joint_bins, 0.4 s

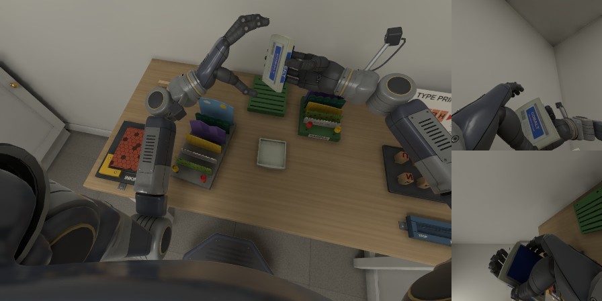R joints 52 59 -82 87 138 -43 44, 517 -21 329, -26 92 28, 80 37 -47, 87, tips 15 -4 124, 21 97 125, 4 98 125, -13 98 122, -28 94 107. L joints -12 11 16 100 104 -56 -49, 488 21 338, 25 -96 -12, -50 -3 -86, 96, tips 15 24 116, 21 -118 117, 4 -118 118, -12 -119 114, -29 -115 94. Torso joints 695. Base. Head 12 62. Camera 97 13 657, 46 10 -88, 21 -98 0

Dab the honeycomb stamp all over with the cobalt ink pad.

128 128 128 128 128 128 128 193 128 128 128 128 128 128 128 128 128 128 128 128 128 128 128 123 130 125 123 129 134 122 255 128 128 128 128 128 128 128 128 128 128 128 128 128 128 128 128 128 128 128 128 128
